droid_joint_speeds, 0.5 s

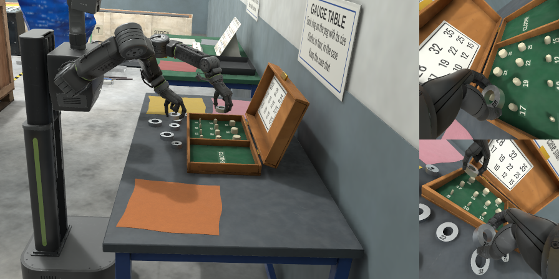R joints 132 24 -130 129 -109 64 -64, 450 -83 88, 0 0 -100, 98 -17 0, 42, tips 13 13 104, 20 68 105, 5 67 105, -9 36 47, -18 35 43. L joints 101 21 -107 68 104 -46 0, 655 43 85, -1 1 -100, -73 69 1, 44, tips 13 -12 104, 20 -68 105, 5 -69 105, -9 -36 47, -19 -35 43. Torso joints 649. Base. Camera 471 -1783 703, 7 92 -39, 100 -5 7

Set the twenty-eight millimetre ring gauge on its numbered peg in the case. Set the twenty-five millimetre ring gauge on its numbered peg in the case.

[0.00, 0.00, 0.00, 0.00, 0.00, 0.00, 0.00, 0.67, 0.000, 0.000, 0.000, 0.000, 0.000, 0.000, 0.000, 0.000, 0.000, 0.000, 0.000, 0.000, 0.000, 0.000, 0.000, -0.26, -0.40, 0.21, -0.90, 0.21, -0.17, -0.68, 0.64, 0.000, 0.000, 0.000, 0.000, 0.000, 0.000, 0.000, 0.000, 0.000, 0.000, 0.000, 0.000, 0.000, 0.000, 0.000, 0.000, 0.000, 0.000, 0.000]
